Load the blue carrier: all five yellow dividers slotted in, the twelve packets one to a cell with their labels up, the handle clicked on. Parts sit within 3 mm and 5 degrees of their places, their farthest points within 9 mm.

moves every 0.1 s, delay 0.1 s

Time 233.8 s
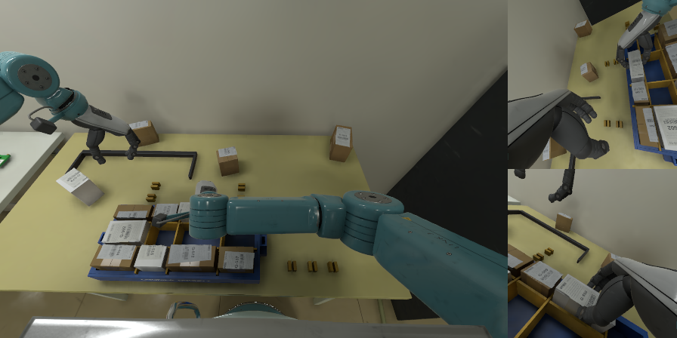C552 R466631314471596501503500600034t515521624i521570626m504570625e553588285 L415601337473594479426466442046t515484624i521423625m504423625e379555271 E501552

R500505500e501502499
hold
hold
hold
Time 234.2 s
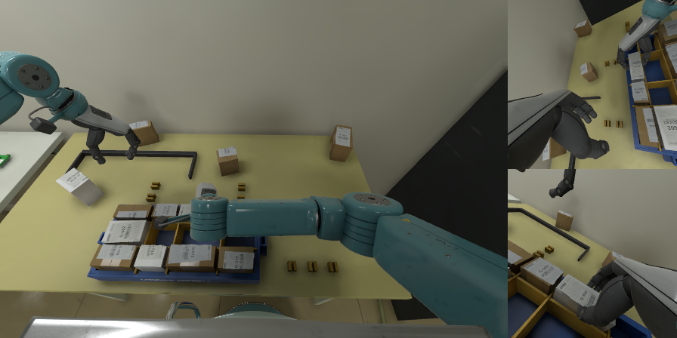C552 R466632314471596501503500600034t515521624i521570626m504570625e553588284 L415601337473594479426466442046t515484624i521423625m504423625e379555271 E501552

R500501500t500505499i500496499m500498499 Lt501505500i500495500m500494500
Rt499500500i500499500m500499500 Lt501511500i500489500m500489500
Rt500499500i500501500m500501500 Lt500515500i500484500m500484500
Rt500499500i500502500m500502500 Lt500517500i500483500m500483500
R500501500t500499500i500503500m500503500
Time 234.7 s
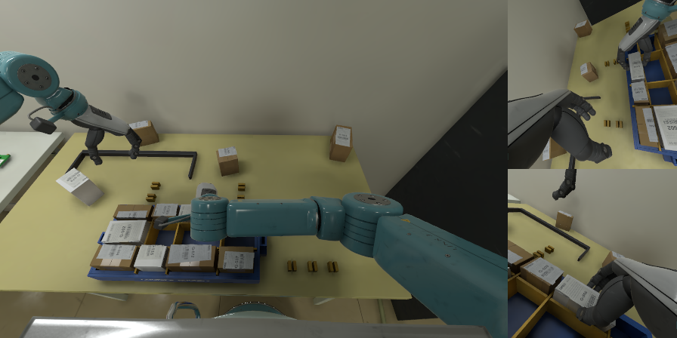C552 R466632314471596501503500600037t515519624i521571626m504571626e553588284 L415601337473594479426466442071t515496625i521410626m504410625e379555271 E501552

R500498500t500498500i500503500m500503500 Lm500494500
R501485500t500496500i500506500m500505500
R505471501500499500500t500497500
R520469504498497499500t500499500i500503500e519487512
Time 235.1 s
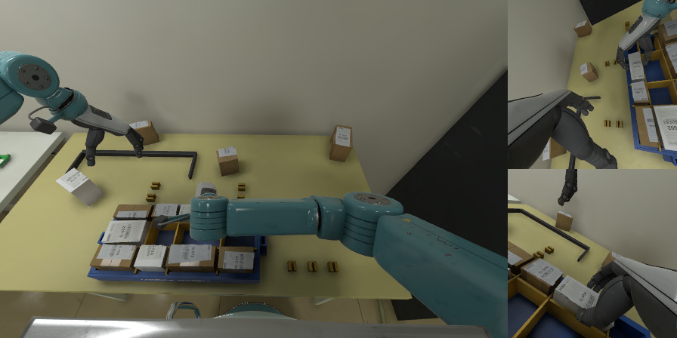C552 R467628314471596501503500600044t515516624i521576626m504576626e554587286 L415601337473594479426466442089t515505624i521401626m504401625e379555271 E501552

R536475507497495497500e534485513
R546483509496494496500t500501500e544487510
R550488509496493496500e548488505 L503501501
R550490509496492496500e549486502 L515505507503503500500
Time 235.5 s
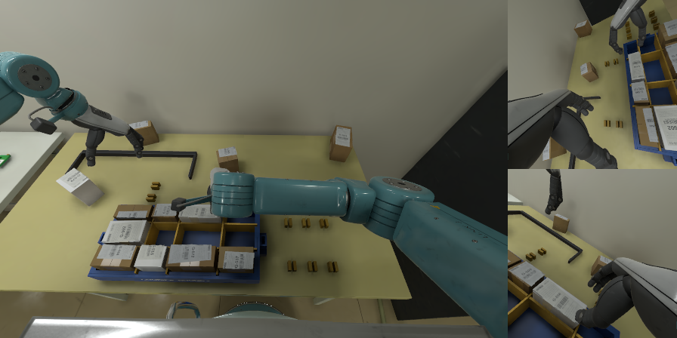C552 R483619316475597495496504600046t515516624i521577626m504577625e571581289 L415601337473594479426466442089t515505624i521401626m504401625e379555272 E501552

R550491510496492496500e547484499 L529510514505506499500
R551491510495493495500e546483496 L540514518507508498500
R551491510495493495500e544482493 L546516521508508498500
R550491509496493495500e542481490 L548517522509509498500
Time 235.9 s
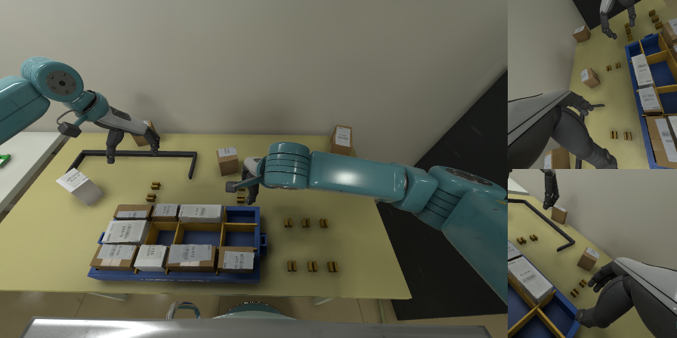C552 R505614320482597486485511598046t515516624i521577626m504577625e591574287 L429606343473596489420472446089t515505624i521401626m504401625e386560279 E501552

R550491509496493496500e540481488 L548517523509509497500
R550491509496493495500e537480486 L547516523509509497500
R550491509496493495500 L547516522509509497500
R550491509497493495500 L547517522509509497500
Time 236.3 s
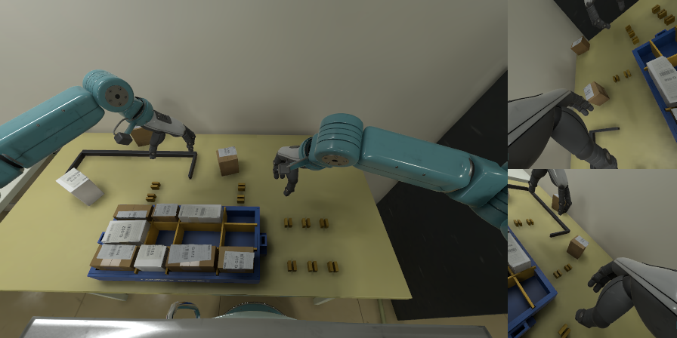C552 R527611323491597479475518595046t515516624i521577626m504577625e607566281 L450613353477597504413481455089t515505624i521401626m504401625e397566287 E501552

R551491509497493495500 L547518522508509496500
R551491509497493495500 L547517522508510496500
R550491509497492495500 L545516521508509496500
R550491509497492495500 L538513518507507496500
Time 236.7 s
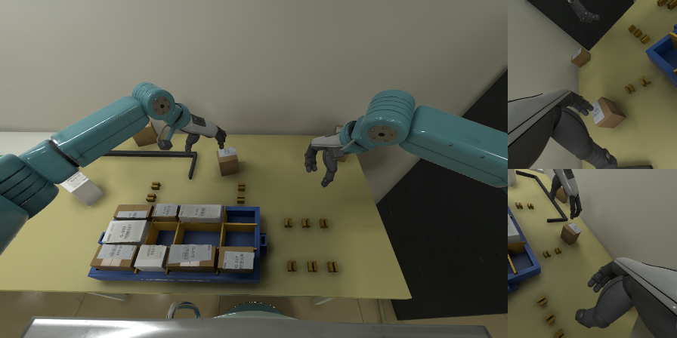C552 R549607326500597474467524591046t515516624i521577626m504577625e618559273 L471620363484597518406491466089t515505624i521401626m504401625e413572294 E501552

R550491509497493494500 L528511514506506497500
R549491509497493494500 L515509508
R547491508498493495500 L505507503
R540493506498494495500 L500505500
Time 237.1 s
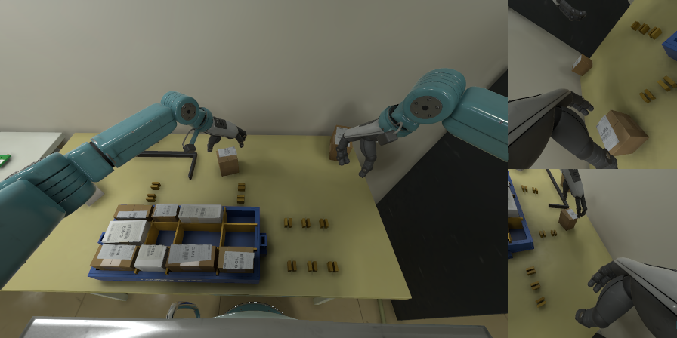C552 R571603329510595471459531586046t515516624i521577626m504577625e624554267 L481625368489596525404496472089t515505624i521401626m504401625e420574295 E501552

R530495505498496496500 L500504499
R516497503499498498500
R505499501500499499500
hold
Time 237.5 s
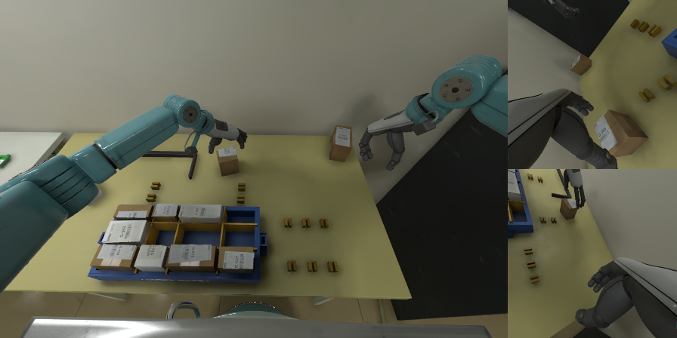C552 R582601331515594469456534583046t515516624i521577626m504577625e625553266 L481626368489596525404496472089t515505624i521401626m504401625e420574295 E501552

R500500500
L499502500t500497500i500502500m500503500
L499509500500501500500i500501500m500501500
L499517499t500494501i500504501m500502500
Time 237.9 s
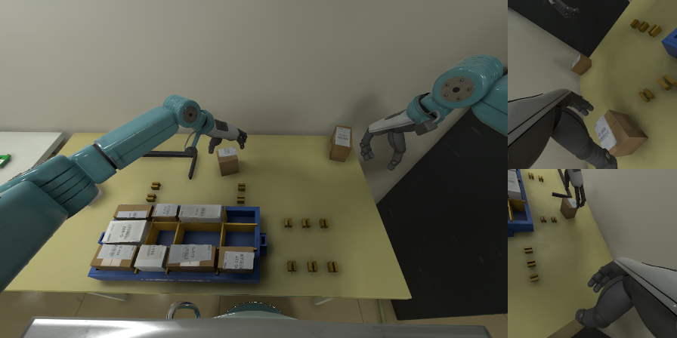C552 R582601331516594470456534583046t515516624i521577626m504577625e625553266 L481627368489596526404496472086t515504625i521402626m504402625e420575295 E501552

L499519499500501500500t499500500i500501500
L500516500t500497500i500502500m500502500
L500510500t500501499i500499499
Lt500499500i500499500
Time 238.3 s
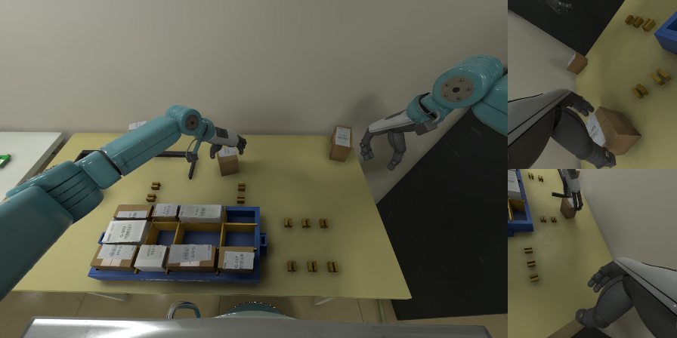C552 R582601331516594470456534583046t515516624i521577626m504577625e625553266 L481634368489596525404496473081t515500625i521405626m504404625e422578294 E501552

Lt500502500i500500499
Lt500501500i500501500
Lt500498500i500502500m500503500
Lt500496500i500506500m500505500
Lt500496500i500505500m500505500
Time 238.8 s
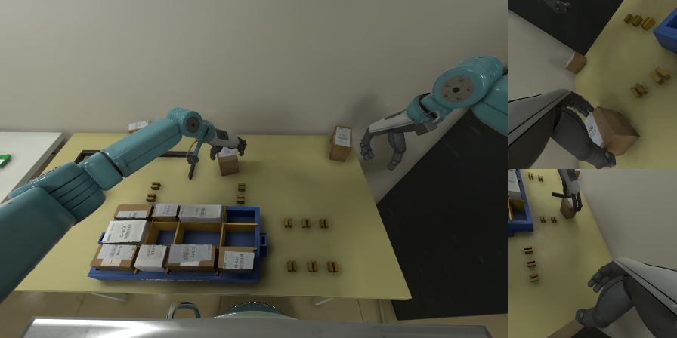C552 R582601331516594470456534583046t515516624i521577626m504577625e625553266 L481635368489596526404496473078t515499625i521406625m504407625e422578294 E501552

Lt500496500i500505500m500505500
Lt500496500i500505500m500505500
Lt500496500i500505500m500505500
Lt500496500i500505500m500505500
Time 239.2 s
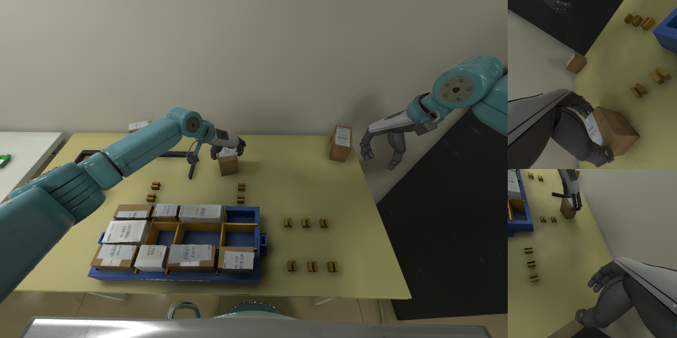C552 R582601331516594470456534583046t515516624i521577626m504577625e625553266 L481635368489596526404496473067t515495625i521413625m504413625e422578294 E501552

Lt500496500i500505500m500505500
Lt500499500i500501500m500501500
Lt500494500i500503500m500501500
Lt500488500i500507500m500502500
Lt500485500i500509500m500504500
L500498500m500505499
L500488500t501485499i500510499m500506499
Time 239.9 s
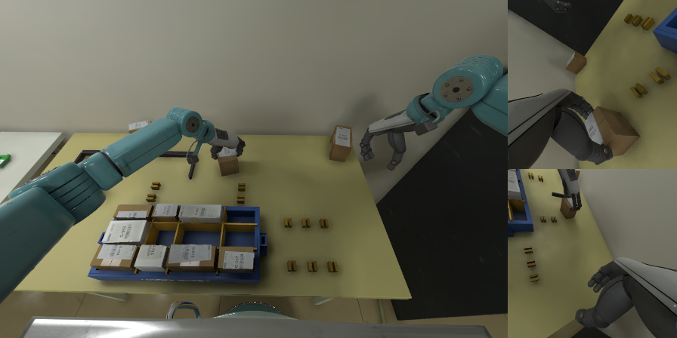C552 R582601331516594470456534583046t515516624i521577626m504577625e625553266 L481634368489596525404496473062t515492625i521416626m504415626e422578294 E501552

L499475498
L496463492500501500500e481485502
Re501496500 L491458483499503500500
L484463472497504501500
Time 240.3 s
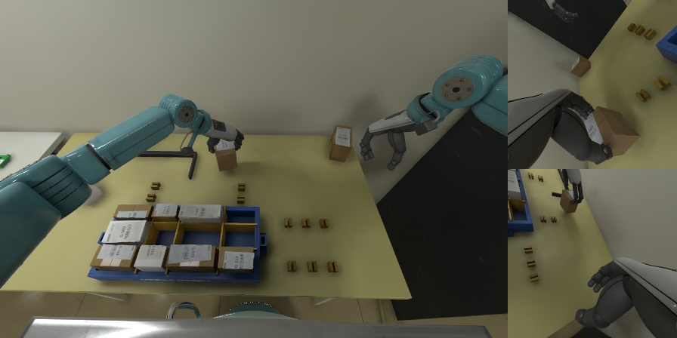C552 R582601331516594470456534583046t515516624i521577626m504577625e625552266 L479620364490596526403496475061t515492625i521416625m504416625e414572294 E501552

L478473462497505502500
L476482456496506502500
L475486453496506502500
L474488453496506502500
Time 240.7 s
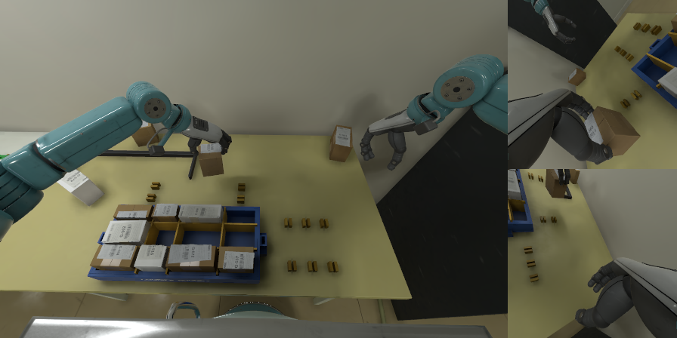C552 R582601331516594470456534583046t515516624i521577626m504577625e625551266 L469611347489597523402492483061t515492625i521416625m504416625e398569286 E501552

L474489453496507502500
L474488453496507502500
L474488453496506503500
L474488453496506503500
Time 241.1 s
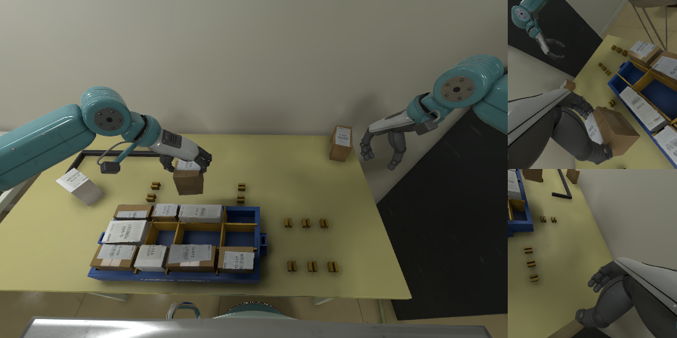C552 R582601331516594470456534583046t515516624i521577626m504577625e625551266 L457606327487597520401488493061t515492625i521416625m504416625e384564275 E501552

L474488453496506502500
L475489453496506502500
L476492456496506503500
L482504468497505502500
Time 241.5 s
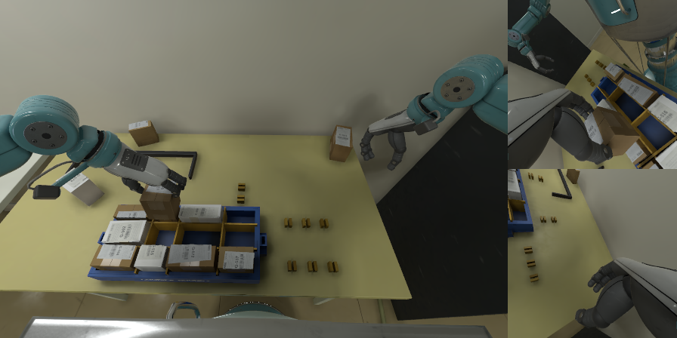C552 R582601331516594470456534583046t515516624i521577626m504577625e625552266 L446601307485597516401484502061t515492625i521416625m504416625e373555260 E501552

L490515481498503501500
L496516492
L498511498
L499506500
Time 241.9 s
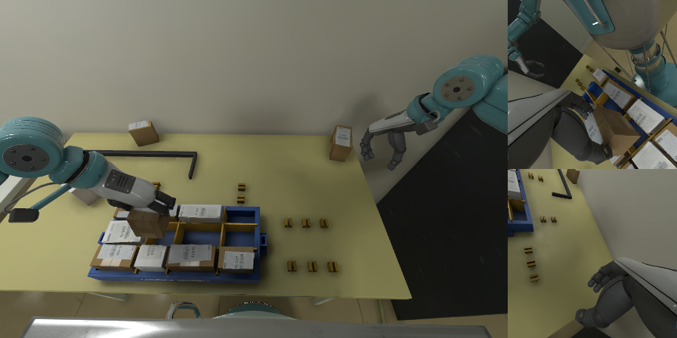C552 R582601331516594470456534583046t515516624i521577626m504577625e625551266 L443607302484598515402483505061t515492625i521416625m504416625e371554255 E501552

L500503500
hold
L500501500
L500500500
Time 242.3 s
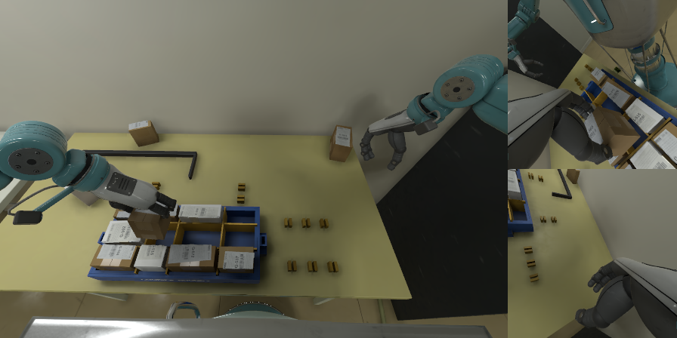C552 R582601331516594470456534583046t515516624i521577626m504577625e625551266 L443608302484598515402483505061t515492625i521416625m504416625e371554255 E501552

hold
L500501500
L499511500500500501500
L499521499
L500522499
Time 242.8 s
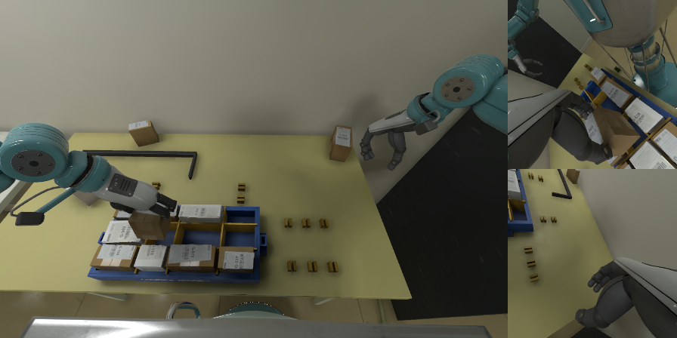C552 R582601331516594470456534583046t515516624i521577626m504577625e625552266 L442611302483597515402483505061t515492625i521416625m504416625e371556255 E501552

L500517500
L500511500
L501506500
L503503503e502501505
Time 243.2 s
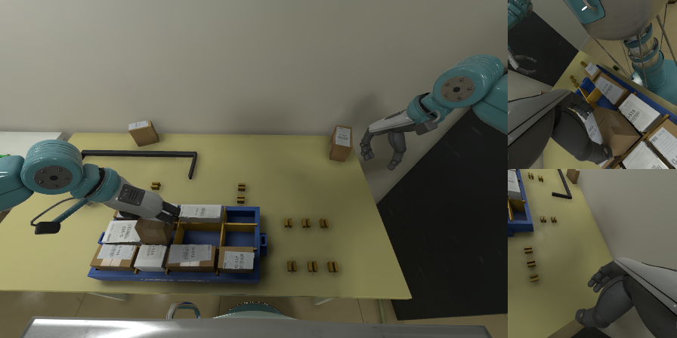C552 R582601331516594470456534583046t515516624i521577626m504577625e625551266 L443618302484597515402483505061t515492625i521416625m504416625e372558255 E501552

L504503505
L502506502502500499500
L498510496505500497500
L494516492508500495500
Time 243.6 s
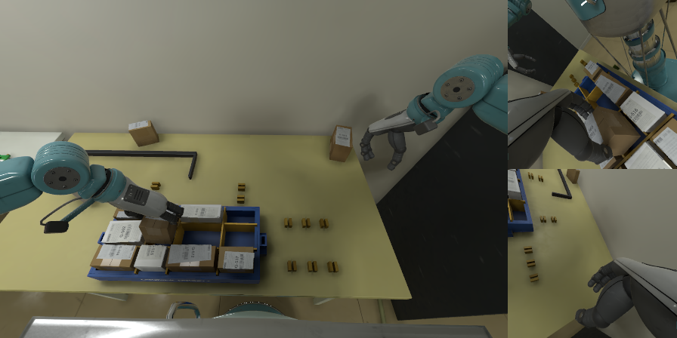C552 R582601331516594470456534583046t515516624i521577626m504577625e625551266 L444620303485597517401484505061t515492625i521416625m504416625e371558254 E501552

L493520491509500494500
L495519493507500495500
L497516496504500497500
L499513498
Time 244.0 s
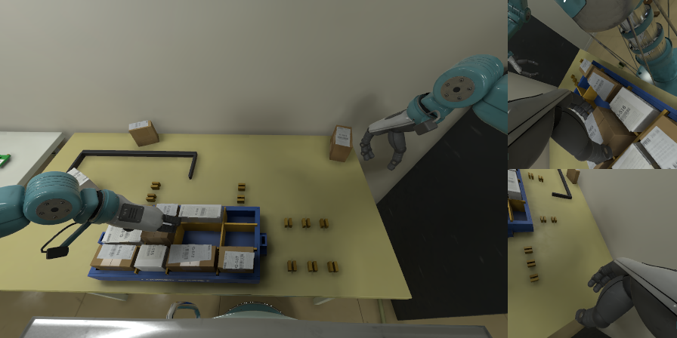C552 R582601331516594470456534583046t515516624i521577626m504577625e625552266 L442628300492596527400491503061t515492625i521416625m504416625e369556248 E501552

L500509499
L500505500
hold
hold
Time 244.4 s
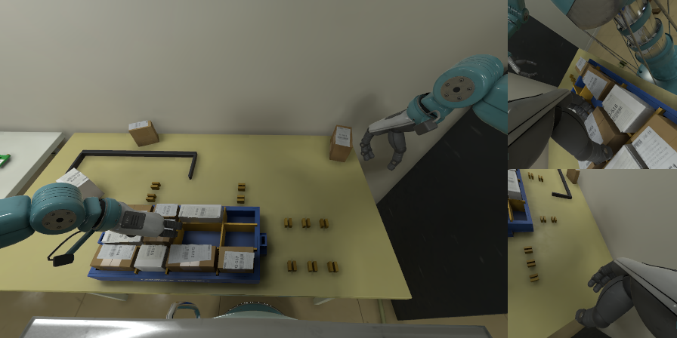C552 R582601331516594470456534583046t515516624i521577626m504577625e625551266 L441632300492596528400491503061t515492625i521416625m504416625e369557248 E501552

hold
L500500500t501493500i499505500m500503500
L500501500t501500500i500501500m500501500
Lt500501500i500499500m500499500
Lt500501500i500498500m500498500
